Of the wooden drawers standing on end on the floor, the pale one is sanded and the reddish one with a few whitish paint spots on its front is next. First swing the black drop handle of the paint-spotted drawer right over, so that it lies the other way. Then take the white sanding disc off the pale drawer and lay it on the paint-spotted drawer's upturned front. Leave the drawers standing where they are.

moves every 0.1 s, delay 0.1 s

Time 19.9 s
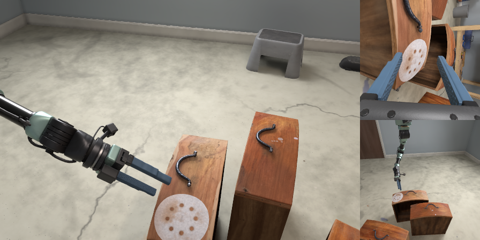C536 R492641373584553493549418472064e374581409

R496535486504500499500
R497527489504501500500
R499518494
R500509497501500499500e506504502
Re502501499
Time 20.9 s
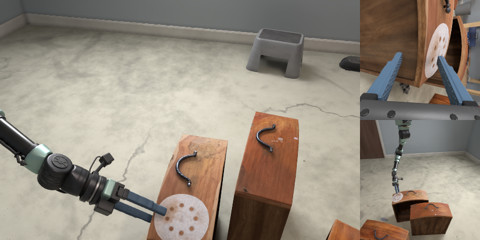C536 R490656367585552496548419466064e380583401

R500505502
R500505502
R500504501
R500504501
R500504501
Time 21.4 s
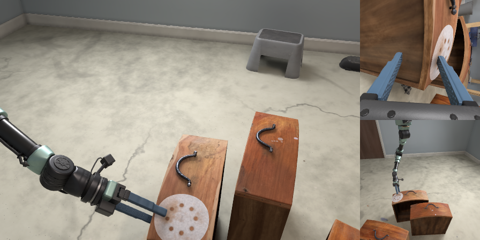C536 R490659368585553496548419466064e381584402

R500506502
R500500500
hold
hold
hold
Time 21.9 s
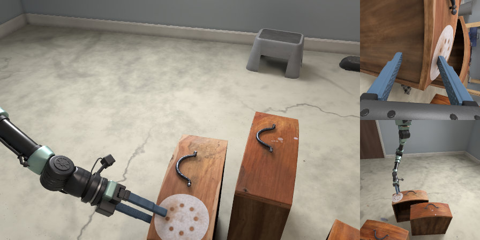C536 R490659368585552496548419466064e381584402

hold
hold
R497501502499501499500
R495501505499501497500
R494501507498501496500
R492501508497501495500
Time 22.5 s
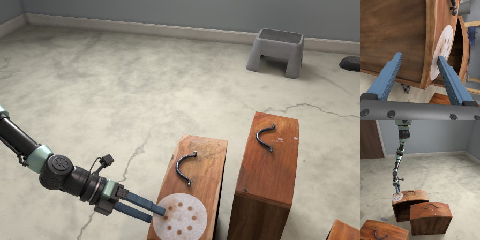C536 R490659369586551494547418466065e381585405

R491501509498501495500
R493499507498501495500
R498493501498501494500
R502487495498502493500
R504483492499502491500
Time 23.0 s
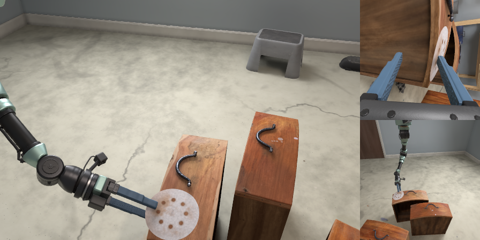C536 R486657372591541490536412469064e382586417

R504482490499502491500
R502488493
R500496498500500498500
R500500500500500499500
hold
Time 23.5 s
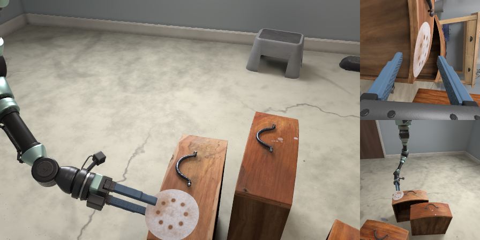C536 R487650368594530487525408470064e384587420

R500500500500500500460
R500500500500500500460
R500500500500500500460
R500500500500500500460
R500500500500500500466
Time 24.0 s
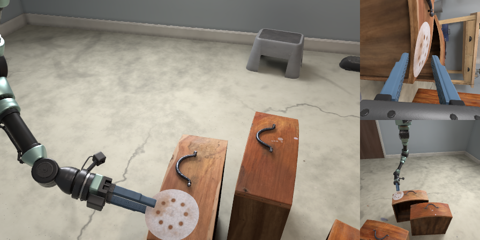C536 R487651368595530487525408470034e385587421

hold
hold
hold
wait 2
R502493500499500502500
R505484499498500505500
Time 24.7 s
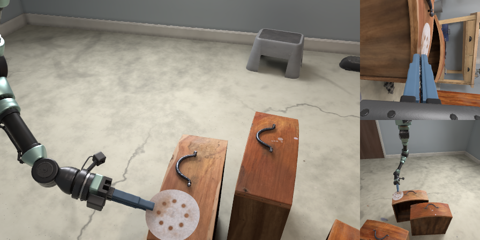C536 R487651368595530487525408470002e385587421

R507478499496499506500e477488480
R509475499495499507500e476485471
R510474500495499507500e480485468
R511475501496499505500e489489477
R512479502497499503500e500500499
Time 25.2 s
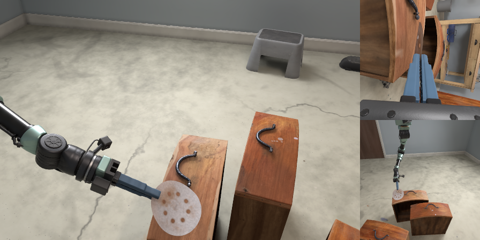C536 R491639368591540486536410477002e374581409

R512482503497499504500
R511483503497499505500
R516481505497498506500
R526474512496496507500
R535472517495496508500
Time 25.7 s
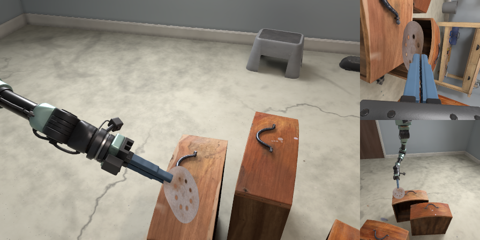C536 R498629370588545485543411483002e378584415

R539479522496496507500
R541487527497496505500
R542494531498497503500
R542498534499497502500
R542499535500497502500
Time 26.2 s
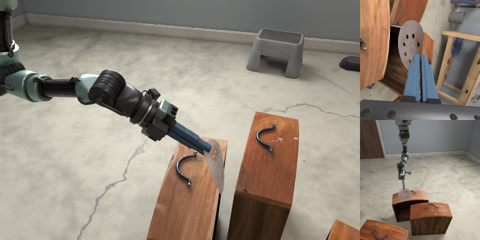C536 R518617381583554488554416492002e398592417

R542500534500497502500
R542500534500497502500
R542500535500497502500
R541500535501497502500
R541500534501497502500
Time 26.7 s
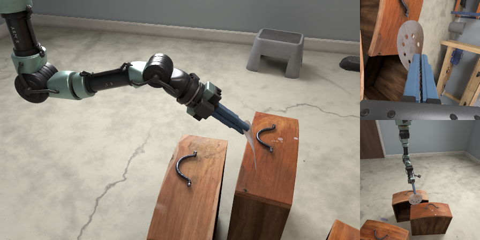C536 R542617400582557492557418495002e419595416

R542500534500497502500
R542500534500497502500
R541500534
R535505530500498501500
R522515523500498500500
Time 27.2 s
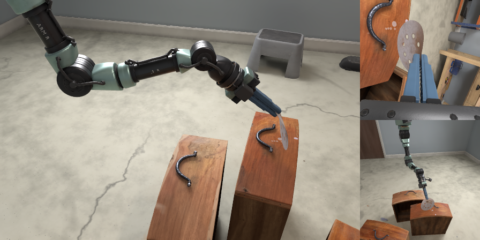C536 R566617419580561497560420497002e443590418

R506522514500498497500
R491523506500499495500
R482522501501500494500
R480521500500500493500
R481519500500500493500
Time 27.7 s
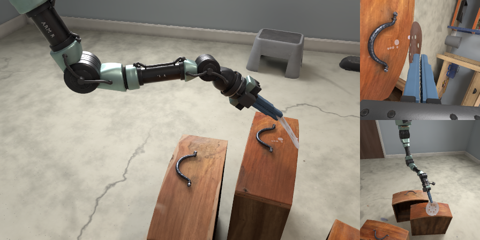C536 R570628428583556498556417499002e443590419

R484518499500500493500
R487517499500500492500
R490515500500500493500
R493510501500500496500
R497504500
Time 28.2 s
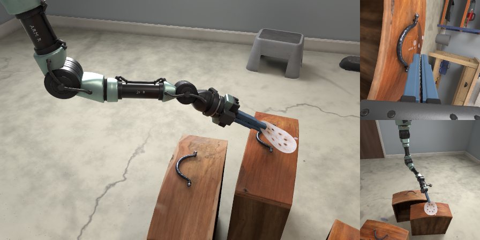C536 R562638428590544498544410499002e432593419

hold
hold
R500500500
R500500500500500500530
hold
hold
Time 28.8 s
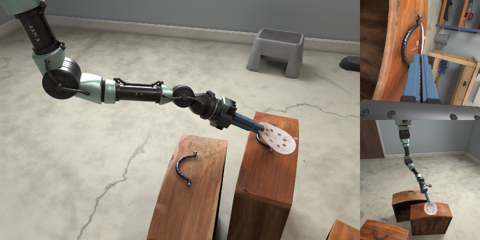C536 R561639428590543498543410499004e431593419

hold
hold
hold
R496500500
R489500501500500501500
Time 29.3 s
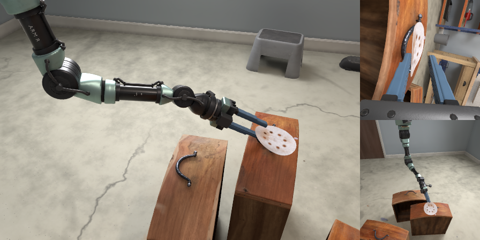C536 R561639428590543498543410499032e431593419

R481494501500500503500
R473483500500500505500
R469473500500500507500
R470466501500500508500
R474467501500500507500
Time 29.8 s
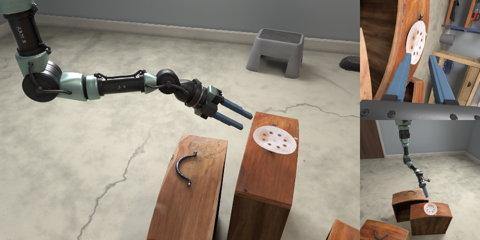C536 R547630428586551498551414498032e420595417

R482476501500500505500
R490486500
R496494500
hold
R500500500
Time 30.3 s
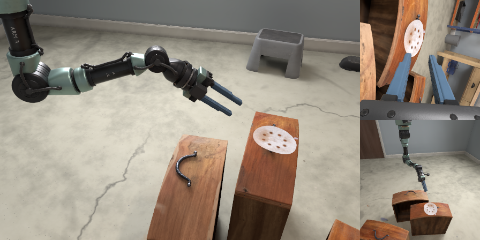C536 R540621429583556498556417498032e414595417

hold
hold
hold
hold
hold
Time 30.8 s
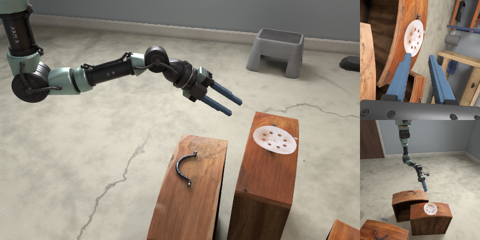C536 R540621429583556498556417498032e414595417

hold
hold
hold
hold
hold
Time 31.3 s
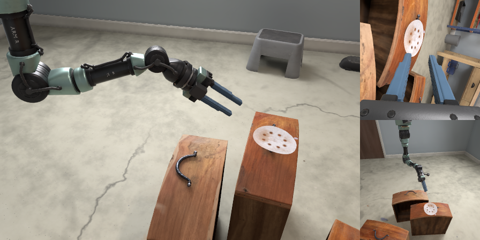C536 R540621429583556498556417498032e414595417

done
